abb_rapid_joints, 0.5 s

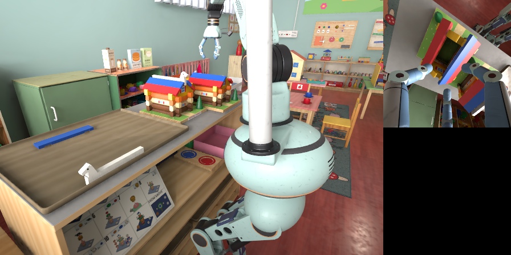R joints 47 25 77 7 73 -140, 377 -394 1092, 0 1 -100, -1 100 1, 66, tips 0 -41 147, 35 20 147, -36 21 146. Torso joints 265. Base. Camera -221 689 1197, 51 -76 -40, -83 -56 1
MoveAbsJ [47.3,25.0,76.7,7.0,72.8,-139.7], vmax, fine, tool0;
g_MoveTo 66.1;
Set_thumb [0.0,-41.1,146.8];
Set_index [35.4,20.4,146.9];
Set_middle [-35.6,20.7,146.4];
Set_torso [265.4];
Set_base [0.0,0.0,0.0];

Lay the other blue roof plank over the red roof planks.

MoveAbsJ [47.4,25.2,76.4,7.0,73.0,-139.8], vmax, fine, tool0;
g_MoveTo 65.9;
Set_index [36.1,20.6,146.1];
Set_middle [-35.5,20.9,146.3];
Set_base [-1.4,60.6,0.0];
